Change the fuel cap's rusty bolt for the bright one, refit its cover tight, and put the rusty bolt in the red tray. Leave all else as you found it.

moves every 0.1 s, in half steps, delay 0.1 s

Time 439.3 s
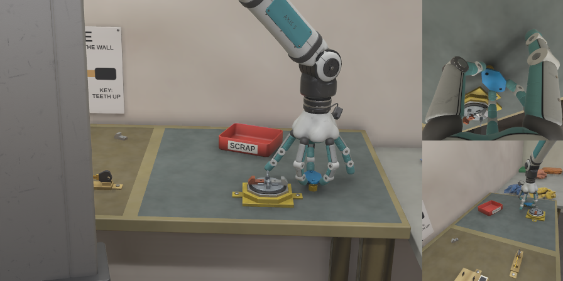C521 R559655609499600500498500400054t500466646i589471645m521528646r479529647l405469643e491527569

hold
R499500497
hold
hold
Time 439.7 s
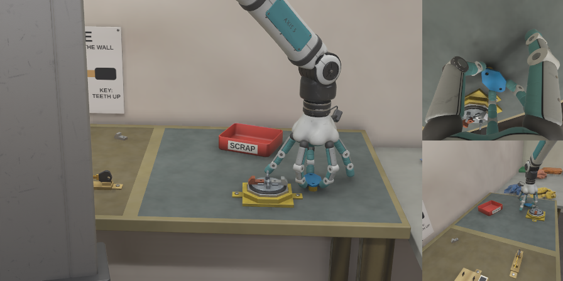C521 R559656609500600500498500400054t500466646i589471645m521528646r479529647l405469643e491528570

hold
Rt500504499m497497499r504497499l498499499
R498498499500498500500t500499500m500499500r500499500l499500500
R498496499m500501500r500501500
Rm500501500r499501500
R498492499501502498500t500499500m500501500
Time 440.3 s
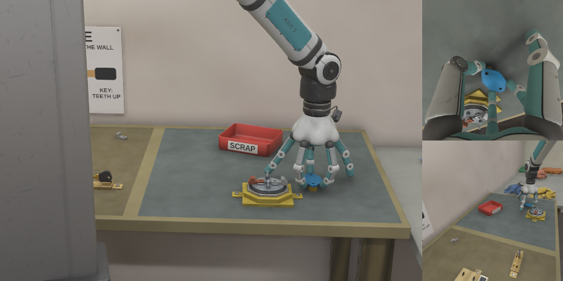C521 R559656609500600500499500400056t500465646i589471645m522529647r478529647l405469643e491528570

R498486499i502500499m501501500r500501500l498499499
R498480499t500497500i504499498m502503500r499503500l496498497
R498472499t500501500i524493484m499499500r502498499l483495487
R499456497t500505500m496495500r504495499l482495486
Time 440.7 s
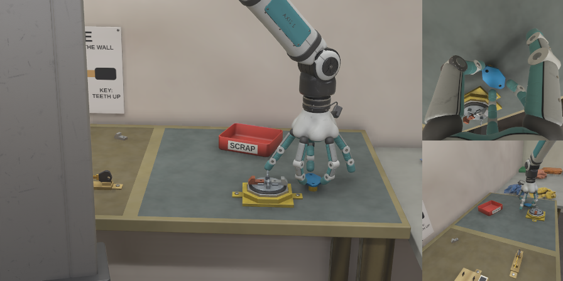C521 R559653609500600500498500400060t500463646i591470644m523531647r477531647l404468643e491526569

R493440495t500509500m494492500r506491500
R466442483t500511500m493490500r507491500
R437454473t500511500i502499498m493491500r507491500
R417474464t500502499m498498499r502498499l500500499
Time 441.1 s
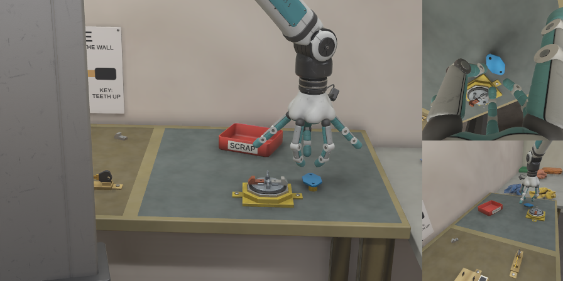C521 R555642607501600500498500400040t500473646i612464630m517523647r483523647l388464630e488516568

R409490459499502502500t500506498i498500502m496495498r504495498l502500502
R409498459t500501500i500500499m498498500r501498500l500500499
R416500461t500500501m500499500r500499500
R427502467t500502499i499500500m498498499r501498499l501500501
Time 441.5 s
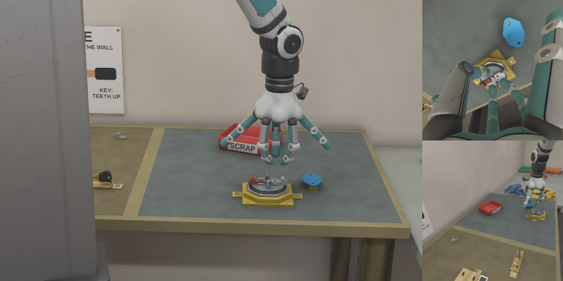C521 R536640598500600500498500400029t500478646i611464631m513518646r486519646l388464630e480501564

R442506473t500501500i502499499m499499500r501499500l498499498
R466512483i501500500m499499500r501499500l497499497
R486516493t500503499i499501502m498497499r502498499l499500499
R494512498t500499501i500501500m500500501r500501501l498499498
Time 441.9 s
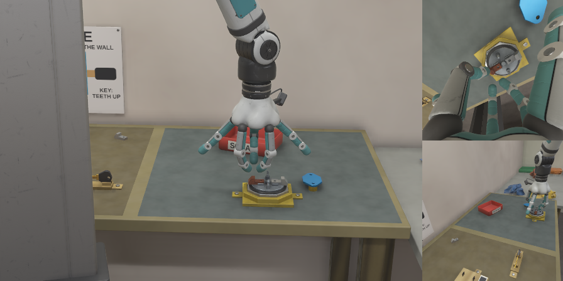C521 R526642594500600500498500400027t500478646i613463629m512517646r487518646l389464631e476496563

Rt500500501i499500500m500499500r500500501
Rt500502499i499500501m499498499r501498499l499499498
Rt500499500i502499498m501500500r499500500l498499498
R498500499t500499500r500500501l498500498
R500510500i503499497m501502501r500501501l496499496
